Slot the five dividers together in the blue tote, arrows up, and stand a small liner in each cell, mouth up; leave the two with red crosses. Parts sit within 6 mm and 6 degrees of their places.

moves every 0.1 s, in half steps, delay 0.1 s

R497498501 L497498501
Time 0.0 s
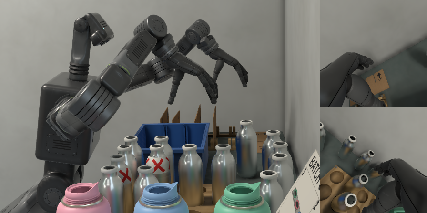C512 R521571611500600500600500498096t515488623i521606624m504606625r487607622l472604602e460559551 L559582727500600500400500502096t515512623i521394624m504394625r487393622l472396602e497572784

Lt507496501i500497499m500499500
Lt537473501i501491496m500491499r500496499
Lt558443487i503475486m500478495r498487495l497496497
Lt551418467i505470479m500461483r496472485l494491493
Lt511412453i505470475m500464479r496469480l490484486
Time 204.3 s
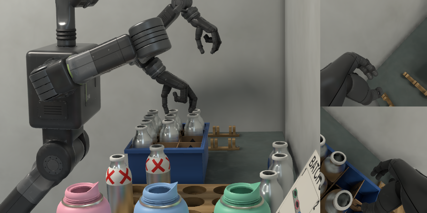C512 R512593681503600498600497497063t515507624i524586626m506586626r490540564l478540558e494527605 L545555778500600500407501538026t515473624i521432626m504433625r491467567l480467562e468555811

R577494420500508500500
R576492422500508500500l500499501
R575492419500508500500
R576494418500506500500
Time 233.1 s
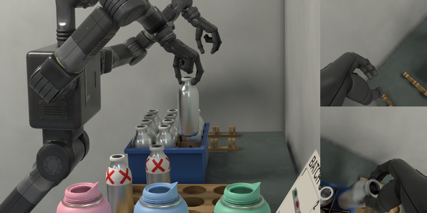C512 R521568668501600500592499462029t515522624i524567626m506567625r490542556l478541551e477502602 L545555777500600500407500538026t515473624i521432626m504433625r491467567l480467562e468555811

R496548498
R497558497
R497570497e525524518
R498582499e530530522
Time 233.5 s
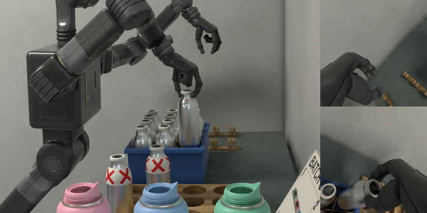C512 R520579669503600499592496462029t515522624i524567626m506567625r490542556l478541551e481506605 L545555778500600500407500538026t515473624i521432626m504433625r491467567l480467562e468555811

R498590499e535538524
R498582499e532540521
R496570498e527536518
R497550497e520528515
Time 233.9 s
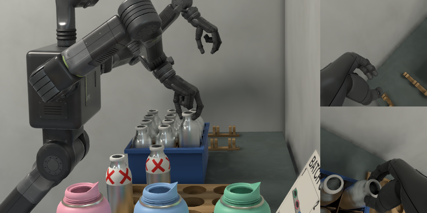C512 R520598669503600499592497462029t515522624i524567626m506567625r490542556l478541551e488513609 L545555778500600500407501538026t515473624i521432626m504433625r491467567l480467562e468555811

R499532497
R498514499
hold
hold
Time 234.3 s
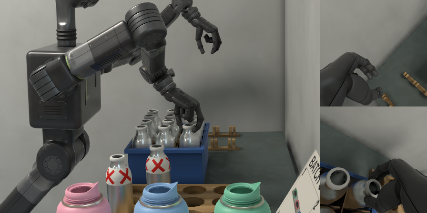C512 R520606669503600499592497462029t515522624i524567626m506567625r490542556l478541551e491518611 L545555777500600500407500538026t515473624i521432626m504433625r491467567l480467562e468555811

hold
Rt498487500i500505501m500504500r500501500
Rt498488500m501503500
Rt498488499i499505500m501503499
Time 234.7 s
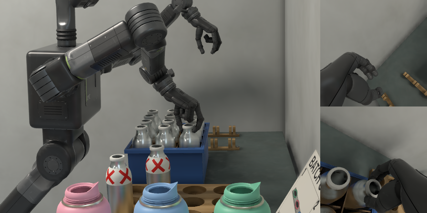C512 R520606669503600499592497462031t515521624i524567626m506568625r490542556l478541551e491518611 L545555778500600500407500538026t515473624i521432626m504433625r491467567l480467562e468555811

R497498497t498490500i499504500m501504500
Rt499497500i499504500m499504500
Rt500500501i500504500m499505501
Rt500503500i499504499m498505500
